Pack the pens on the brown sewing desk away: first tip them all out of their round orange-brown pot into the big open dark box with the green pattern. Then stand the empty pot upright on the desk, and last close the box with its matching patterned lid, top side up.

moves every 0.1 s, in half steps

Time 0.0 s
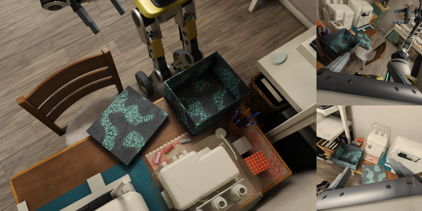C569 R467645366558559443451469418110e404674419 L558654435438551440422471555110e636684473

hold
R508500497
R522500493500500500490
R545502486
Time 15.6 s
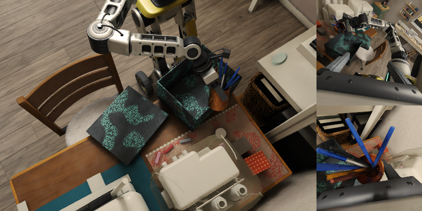C569 R557709341557572460517442420068e455668370 L558654435438551440422470555110e636684473

R449508528464460530500
R451512524464462532500
R459516521465464534500
R469516515464468537500
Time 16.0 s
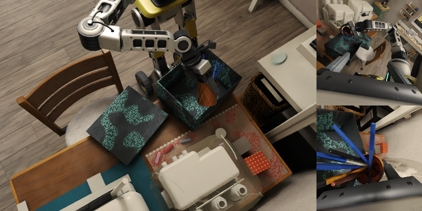C569 R547712346551573456551432447068e447667373 L558654435438551440422470555110e636684473

R477514508464470540500
R488510503464474540500e523480495
R494510499464478540500e532478491
R500508496462480541500e543480489
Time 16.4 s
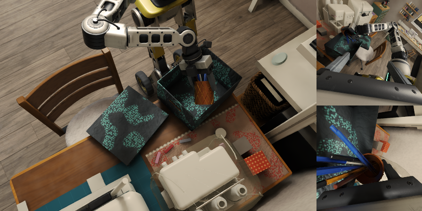C569 R544715346539573444577441477068e451664372 L558654435438551440422471555110e636684473

R500508496462482541500e547482489
R498506497464486540500e551480491
R498504497464490537500
R498504497466494533500
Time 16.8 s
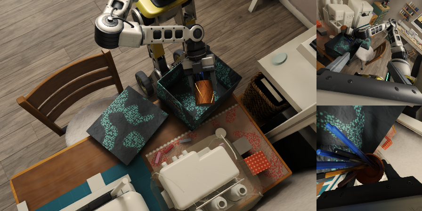C569 R544716345525565428593463499068e461660370 L558654435438551440422471555110e636684473

R499504498468496532500
R499506498469498529500
R499506498469498526500
R497508499469500526500
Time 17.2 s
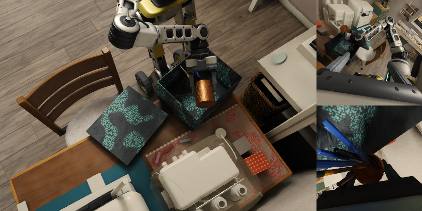C569 R544718345514551415598484506068e473659369 L558654435438551440422471555110e636684473

R497508499468502525500
R499508498465504520500
R500506500464504514500
R498504501467502507500
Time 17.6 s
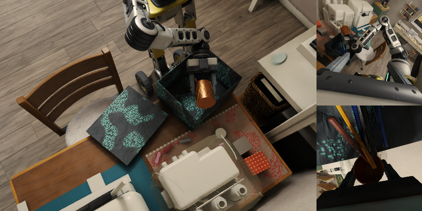C569 R544719345506529404600499506068e486662369 L558654435438551440422471555110e636684473

R498502501471500502500
R498500501477500501500
R501500502486500500500
R501500502493500500500
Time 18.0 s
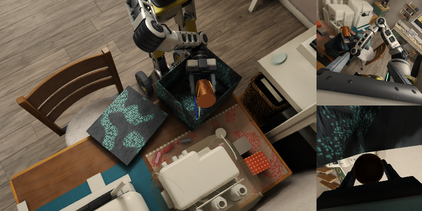C569 R544719345506515401600500506068e493665370 L558654435438551440422471555110e636684473

hold
hold
hold
hold
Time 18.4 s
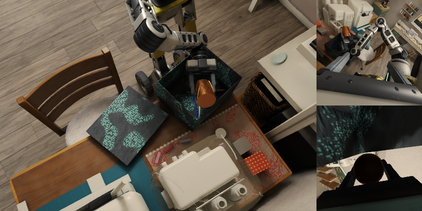C569 R543720345506514401600500506068e493665370 L558654435438551440422471555110e636684473

hold
hold
hold
hold
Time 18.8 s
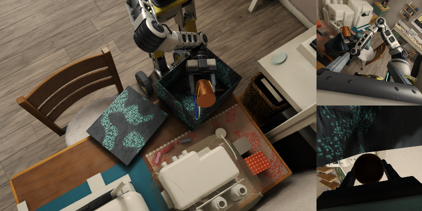C569 R543720345506514401600500506068e493665370 L558654435438551440422471555110e636684473

hold
hold
hold
hold
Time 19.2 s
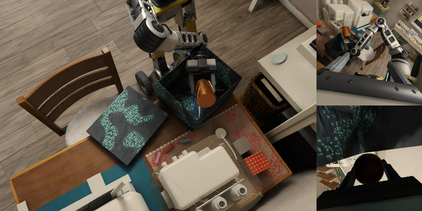C569 R543720345506514401600500506068e493665370 L558654435438551440422471555110e636684473

hold
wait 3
R499490498
R497480495502502499500
R485472484507508496500
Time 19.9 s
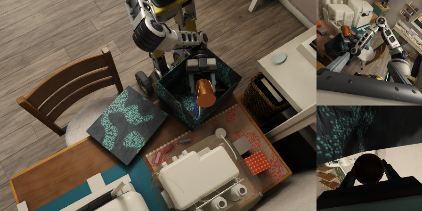C569 R543718344506515401600500506068e492664370 L558654435438551440422471555110e636684473

R470472467514514491500
R451482446524522485500
R435494430530530481500
R422506426531536478500
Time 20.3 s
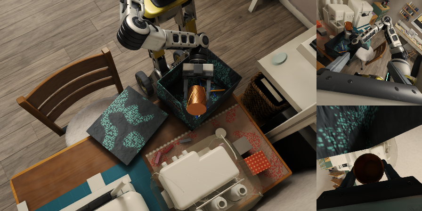C569 R533714334493531405599490489068e478660369 L558654435438551440422471555110e636684473

R417514429526538474500
R413518437518544469500
R412520447513548468500
R410522455506550468500
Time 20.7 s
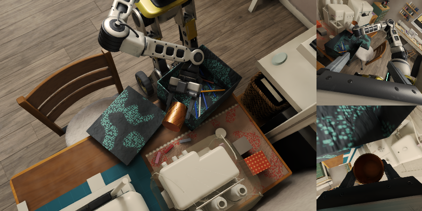C569 R515718320473549417586474456068e463663369 L558654435438551440422471555110e636684473

R409524458503550467500
R411526460501552468500
R411524460501552468500e468514506
R412524461503552467500
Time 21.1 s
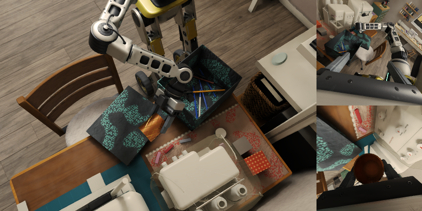C569 R496723311457559432555458428068e455667370 L558654435438551440422471555110e636684473

R412524461503552467500
R414526462504552469500
R417524462501550468500
R421522465499548465500
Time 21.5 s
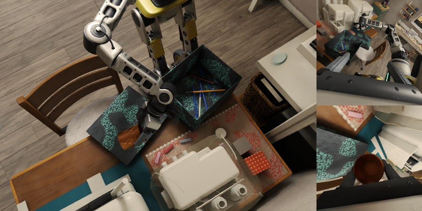C569 R477729303450573453512452413068e449671372 L558654435438551440422471555110e636684473

R425520467496546464500
R434516471493544462500
R440512476488540458500
R447510479484538456500
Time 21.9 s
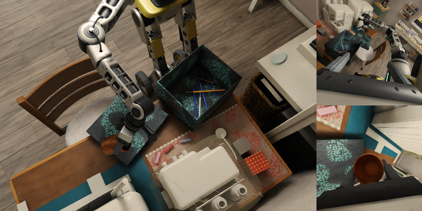C569 R463733296460584464469451419068e443674374 L559654435438551440422470555110e636684473

R448510481484538456500
R449508480482538457500
R449506480481538455500
R449506480481536455500
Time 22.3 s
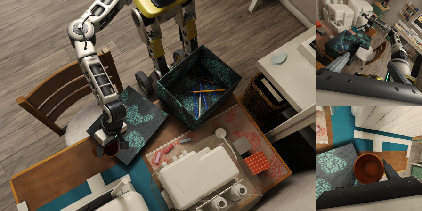C569 R452735292479590462433458439068e434676379 L558654435438551440422471555110e636684473

R450506477481536455500
R450506477481538455500
R448504478484538456500
R451508479483534459500
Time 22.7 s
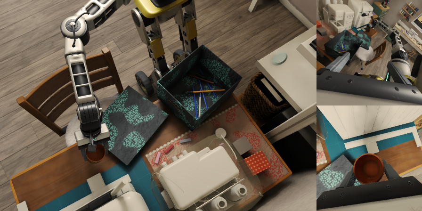C569 R441737287497588453408479466068e428678383 L558654435438551440422471555110e636684473

R457516480484530463500
R464530485489524471500
R475544490493516481500
R490556495495508489500
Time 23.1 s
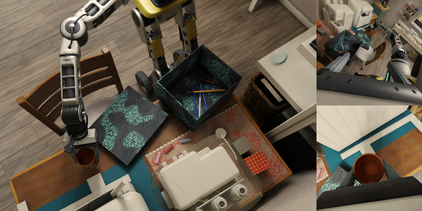C569 R433743284507583445401498484068e427681384 L558654435438551440422471555110e636684473

R497558499498504497500
R500546500
R500532500
R500520500
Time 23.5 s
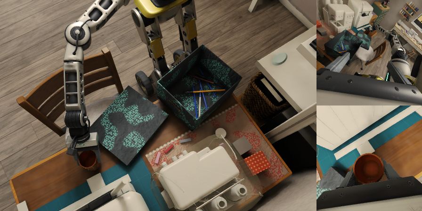C569 R433753284508583444401500486068e429685383 L558654435438551440422471555110e636684473

R498510501
hold
R501502502500500500528
hold
